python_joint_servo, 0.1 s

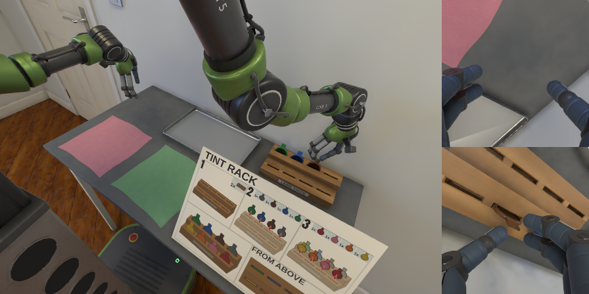R joints 37 21 59 -13 -55 -151, 490 -542 118, -10 19 -98, -48 85 21, 17, tips 0 -17 145, 12 17 147, -12 16 147. L joints -10 -13 103 -31 -50 -132, 474 196 168, 17 0 -99, 89 42 16, 69, tips 0 44 146, 12 -43 147, -12 -43 147. Torso joints 845. Base. Camera -113 -402 661, 65 23 -72, 40 -91 7
right.servo_j([0.650, 0.363, 1.030, -0.225, -0.955, -2.643])
right.gripper.move(0.017)
right.move_thumb(0.000, -0.017, 0.145)
right.move_index(0.012, 0.017, 0.147)
right.move_middle(-0.012, 0.016, 0.147)
left.servo_j([-0.181, -0.226, 1.804, -0.539, -0.875, -2.300])
left.gripper.move(0.069)
left.move_thumb(0.000, 0.044, 0.146)
left.move_index(0.012, -0.043, 0.147)
left.move_middle(-0.012, -0.043, 0.147)
torso.move(0.845)
base.move(0.000, 0.000, 0.000)

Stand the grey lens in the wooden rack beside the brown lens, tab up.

right.servo_j([0.643, 0.311, 1.178, -0.309, -1.107, -2.422])
right.gripper.move(0.016)
right.move_thumb(0.000, -0.018, 0.145)
right.move_index(0.012, 0.016, 0.147)
left.gripper.move(0.070)
